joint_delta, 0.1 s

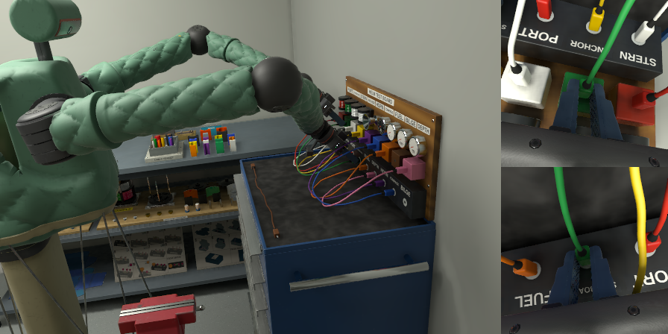R joints 101 25 -121 92 -130 59 -83, 961 -84 59, 68 -11 -72, 16 99 0, 14. L joints 107 26 -119 91 61 -47 73, 984 50 156, 68 -11 -73, 16 99 0, 14. Torso joints 760. Camera 293 -1282 587, 22 90 -37, 96 -28 -10

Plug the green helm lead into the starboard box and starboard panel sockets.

R500499500500500501500511 L505500492503494507510511
